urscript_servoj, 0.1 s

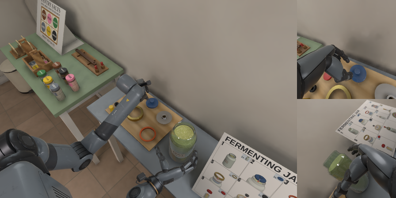R joints 64 30 -115 107 -29 -100 -146, 492 44 923, 76 65 -9, 65 -76 0, 96, tips 17 -27 115, 31 119 116, 6 120 117, -19 120 113. L joints 16 9 11 95 -9 -77 58, 614 396 861, 24 -24 -94, -54 -84 7, 19, tips 17 -21 123, 26 -69 125, 6 -44 75, -13 -40 66. Torso joints 656. Base. Camera 244 -160 1630, 36 52 -77, 78 -62 -6
servoj([1.1087, 0.5316, -2.0100, 1.8735, -0.5127, -1.7473, -2.5565]) # right
rq_move(0) # right
set_thumb([0.017, -0.027, 0.115]) # right
set_index([0.031, 0.119, 0.116]) # right
set_middle([0.006, 0.120, 0.117]) # right
set_ring([-0.019, 0.120, 0.113]) # right
servoj([0.2789, 0.1622, 0.1845, 1.6508, -0.1495, -1.3498, 1.0060]) # left
rq_move(203) # left
set_thumb([0.017, -0.021, 0.123]) # left
set_index([0.026, -0.069, 0.125]) # left
set_middle([0.006, -0.044, 0.075]) # left
set_ring([-0.013, -0.040, 0.066]) # left
set_torso([0.656])
set_base([0.000, 0.000, 0.0000])

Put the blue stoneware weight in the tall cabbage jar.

servoj([1.0919, 0.4751, -1.9658, 1.7773, -0.4551, -1.7519, -2.5599]) # right
set_ring([-0.020, 0.119, 0.113]) # right
servoj([0.2562, 0.1961, 0.1103, 1.6191, -0.1329, -1.3022, 1.0826]) # left
rq_move(199) # left
set_thumb([0.016, -0.021, 0.123]) # left
set_index([0.026, -0.072, 0.125]) # left
set_middle([0.006, -0.044, 0.076]) # left
set_ring([-0.013, -0.040, 0.067]) # left
set_base([0.000, 0.000, 0.0001])
